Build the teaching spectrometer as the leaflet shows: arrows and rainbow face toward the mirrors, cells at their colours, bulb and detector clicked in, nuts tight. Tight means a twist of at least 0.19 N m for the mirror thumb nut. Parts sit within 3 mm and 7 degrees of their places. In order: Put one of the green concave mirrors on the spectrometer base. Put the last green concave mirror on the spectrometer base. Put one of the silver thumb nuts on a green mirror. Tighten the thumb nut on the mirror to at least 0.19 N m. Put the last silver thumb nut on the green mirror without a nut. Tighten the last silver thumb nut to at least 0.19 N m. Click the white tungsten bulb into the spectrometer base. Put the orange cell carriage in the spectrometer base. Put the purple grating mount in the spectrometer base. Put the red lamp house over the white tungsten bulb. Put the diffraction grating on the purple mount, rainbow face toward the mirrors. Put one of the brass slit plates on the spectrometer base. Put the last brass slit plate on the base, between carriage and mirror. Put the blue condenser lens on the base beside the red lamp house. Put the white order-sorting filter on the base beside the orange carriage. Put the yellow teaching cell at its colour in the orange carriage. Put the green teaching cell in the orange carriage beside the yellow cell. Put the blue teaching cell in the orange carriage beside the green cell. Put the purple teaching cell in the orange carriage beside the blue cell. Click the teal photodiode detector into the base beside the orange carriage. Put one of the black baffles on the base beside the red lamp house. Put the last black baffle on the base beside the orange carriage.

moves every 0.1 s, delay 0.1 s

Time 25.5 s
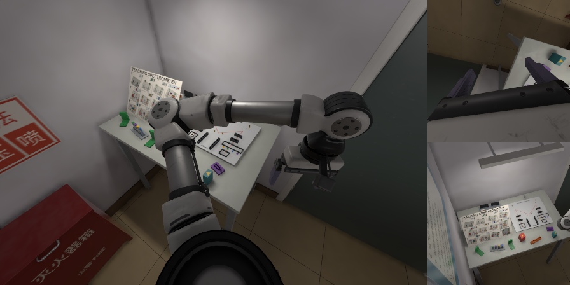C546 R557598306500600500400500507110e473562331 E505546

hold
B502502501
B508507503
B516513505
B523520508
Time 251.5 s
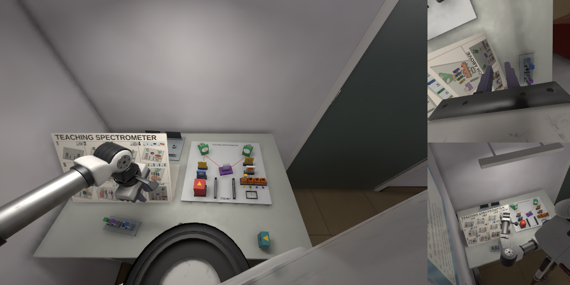C548 R433636304501600501487501401026e414555217 E480548

R442502474500502501500
R447509476500502501500
R454516480
R470520487
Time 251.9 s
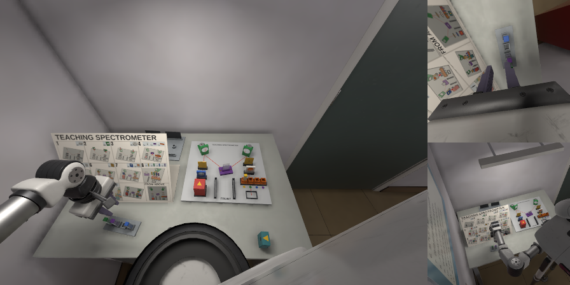C548 R409639293501600500484500401026e418558206 E480548

R487519494
R496512499
R499505500
R500502500
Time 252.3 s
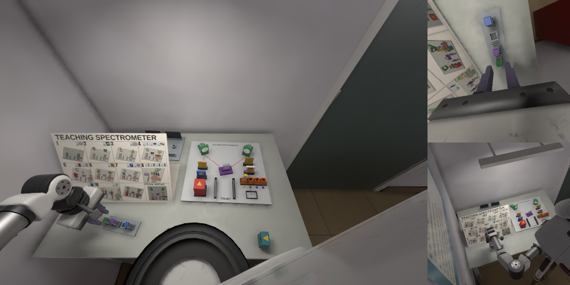C548 R403645290500600500484500401026e417561205 E480548

hold
hold
hold
R501506500500501500500
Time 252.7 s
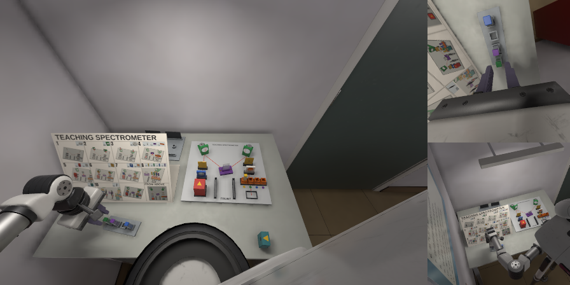C548 R403646290500600500484500401026e417561205 E480548

R502513500
R501515500500501500500
R501513500500501500483
R500508499500500500500
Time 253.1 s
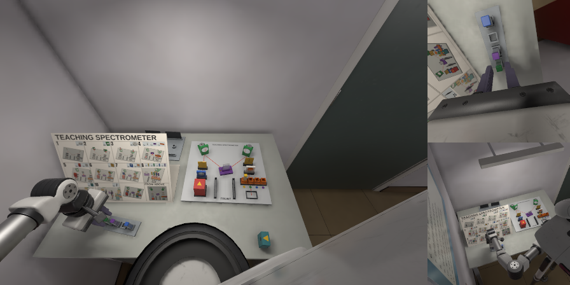C548 R403651290500600500482500402026e416564206 E480548

hold
R500500500
hold
hold
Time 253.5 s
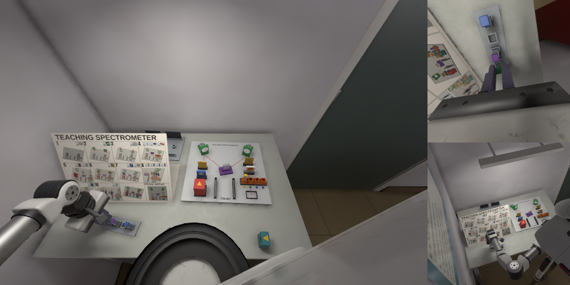C548 R403652290500600500483500402012e416565206 E480548

R500498500
R500492500
R500484500500500500496e503494496
R501475500e504490496
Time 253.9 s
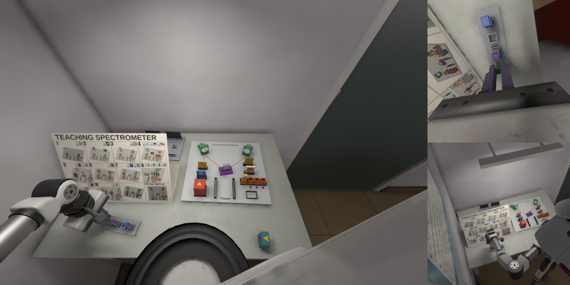C548 R403648290500600500483500402012e417563205 E480548

R504467502
R513459506
R524454510500499500500
R535458516500498500500
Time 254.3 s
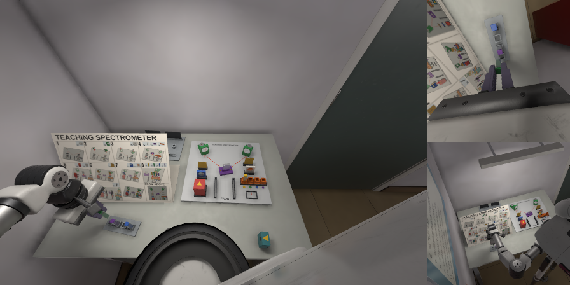C548 R409632293500600500483500401012e419554205 E480548

R545468521
R552479524500498499500e491496523
R555487525e486505529
R557493525500498499500e486500537
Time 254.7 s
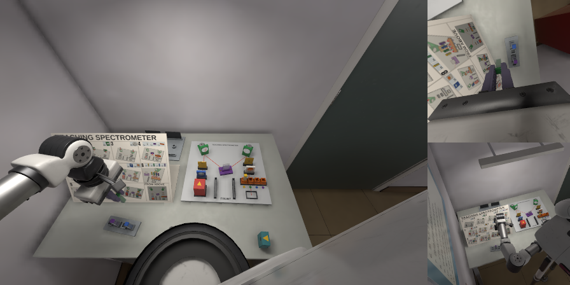C548 R430621303500600500486500401012e416550215 E480548

R558497526e487495545
R558499526500498500500e485506552
R557500526e487507557
R557501526500498499500
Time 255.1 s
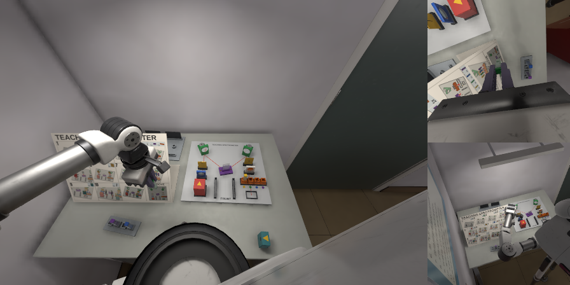C548 R455620314499600500488500401012e410550237 E480548

R557500525
R558500523500499500500e503507569
R559500521501498500500e509509570
R560500519
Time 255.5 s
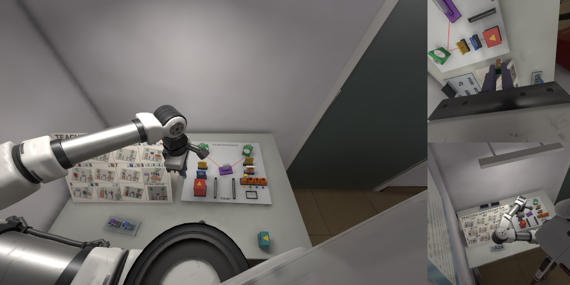C548 R480620324499600500491500400012e412551267 E480548

R560500517500498499500
R561500513500498499500e530499563
R561500510e533510562
R562501508500499500500e538508559
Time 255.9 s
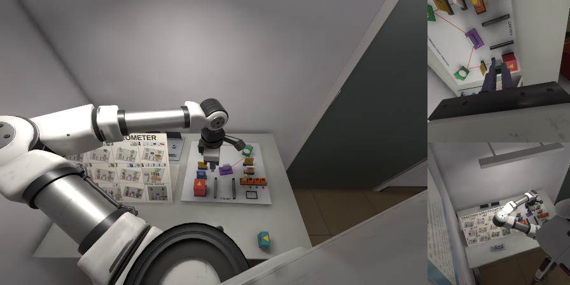C548 R507620331500600500493500400012e425550296 E480548

R562504506500498500500e546502554
R560511504
R556520503501498499500
R545532502
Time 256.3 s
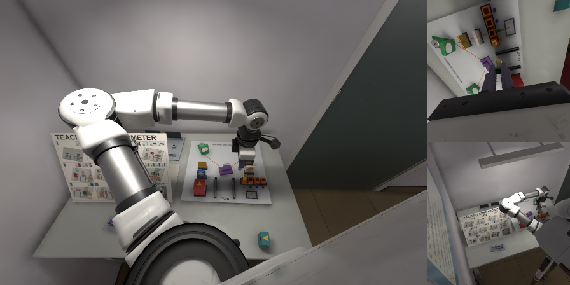C548 R533625333499600500496500400012e446552317 E480548

R532540502500499500500
R517535501
R506525500
R500513500
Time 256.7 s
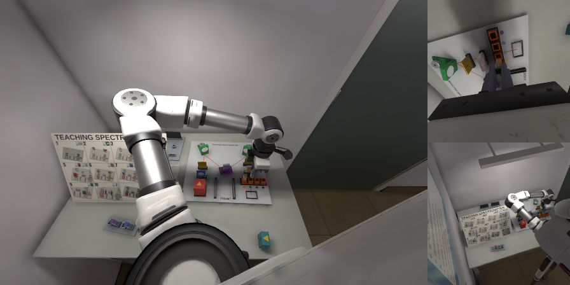C548 R542639334499600500497500400012e456558325 E480548

R499505500
R500502500
hold
hold
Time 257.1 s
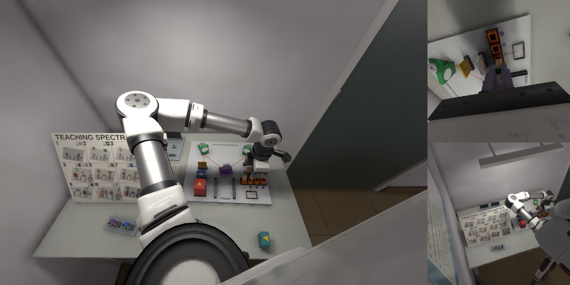C548 R542641334500600500497500400012e456559326 E480548

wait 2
R499501501500500499500
R499504501
R499505501500500499500
R500505501500500499500
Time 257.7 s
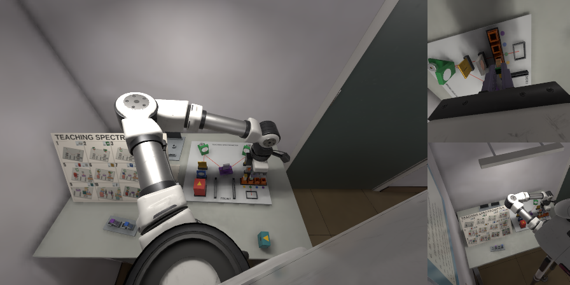C548 R542642334501600500497500400012e455560325 E480548

R500506500500500499500
R500506500
R499506500
R500506500
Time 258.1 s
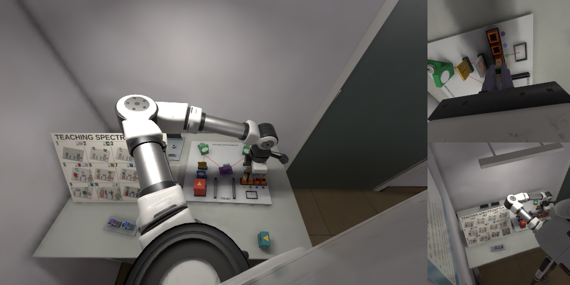C548 R542645334502600500497500400012e454562326 E480548

R500506500
R500505500
R500505500
R500506500
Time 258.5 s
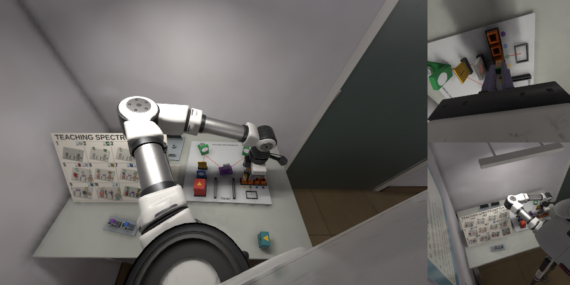C548 R542647334502600500497500400012e455563326 E480548

R500506500
R500500500
hold
hold
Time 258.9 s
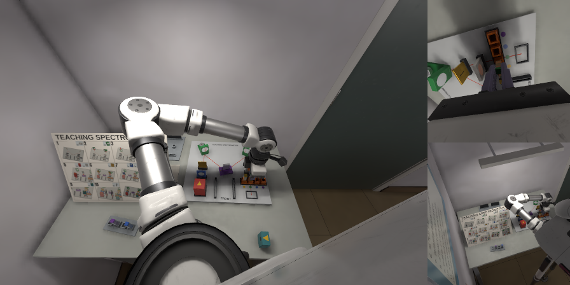C548 R542647334502600500497500400012e455563326 E480548

hold
hold
hold
R500500500500500500511
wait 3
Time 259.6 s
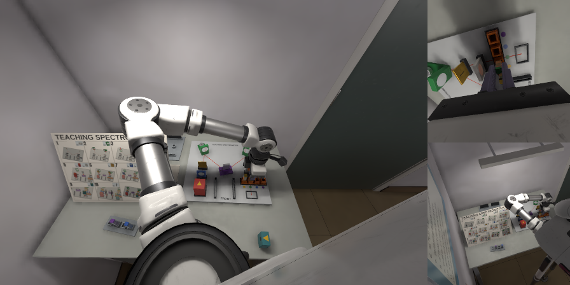C548 R542647334502600500497501400023e455563326 E480548

R500499500
R499491500
R497481500
R488478499
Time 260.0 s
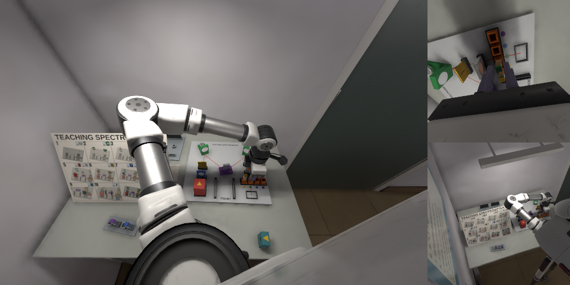C548 R541643334502600500497501400023e454561325 E480548

R475481498500500500503
R458489497500501500500
R445496497
R440500496500502500500
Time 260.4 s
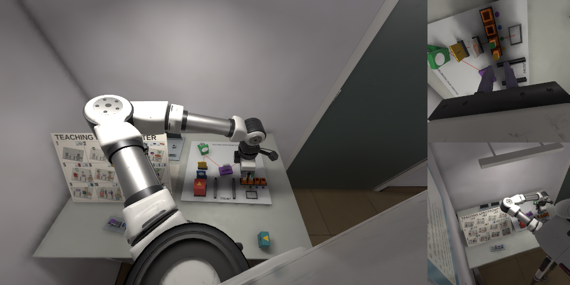C548 R524638333502600501496501400026e438557313 E480548

R439501494
R439501491500502501500
R439501488500502501500
R440501485500502501500
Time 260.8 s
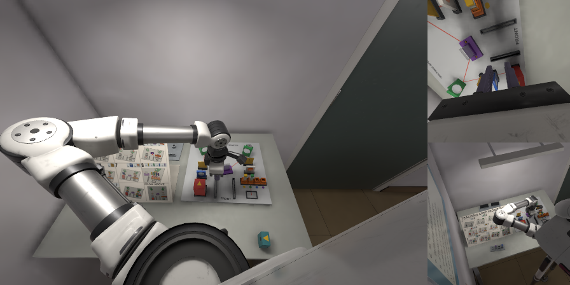C548 R498638329502600501493501400026e419555290 E480548

R441501481499502501500
R443501476499502501500
R444502473500502500500
R446502470500502500500
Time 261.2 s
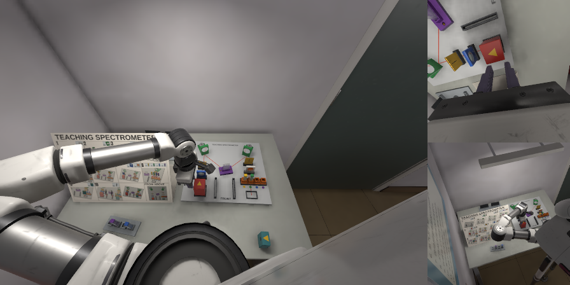C548 R473639319501600501490501401026e409554259 E480548

R447501468500502501500
R448501467500502501500e504500427
R448501467500502501500
R447502466499502501500
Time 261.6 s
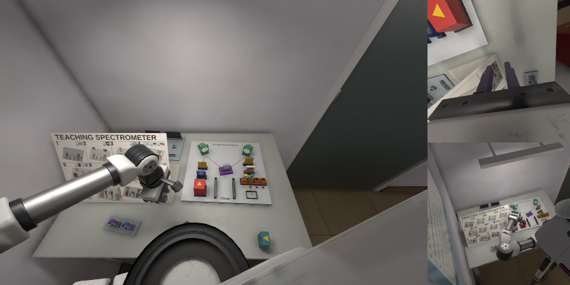C548 R450640304501600501487501401026e411554227 E480548

R447502466499502501500
R450504468
R454507471500501501500
R468512479
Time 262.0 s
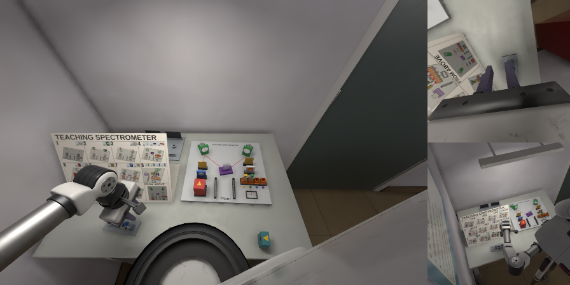C548 R428641290500600500484501401026e419554205 E480548

R483514489
R493511496
R498505499
hold
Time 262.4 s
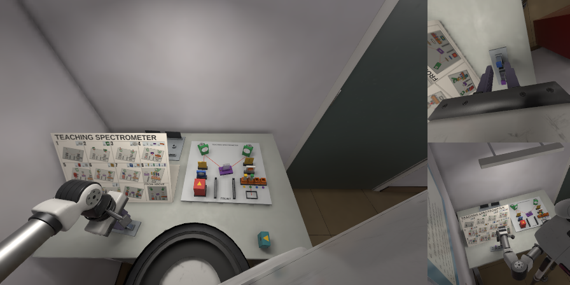C548 R424646287500600500484500401026e420557202 E480548

R500500500
hold
hold
R500506500500502500500
R501513500
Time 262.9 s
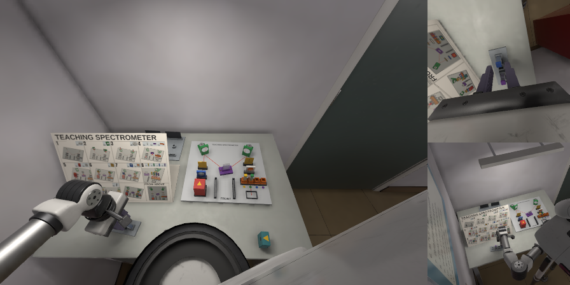C548 R424647287500600500483500401026e420557202 E480548

R501515500500501500500
R500512500500501500483
R500507500
hold
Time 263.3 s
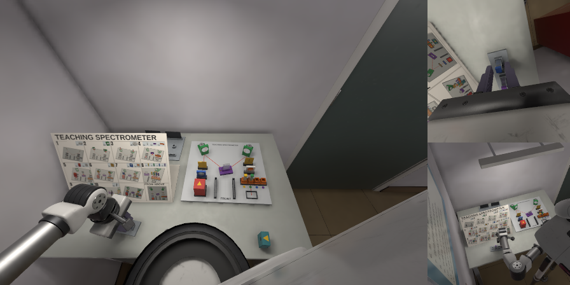C548 R424652287500600500482500402026e419560203 E480548

hold
hold
hold
R500499500
R500492500500500500496
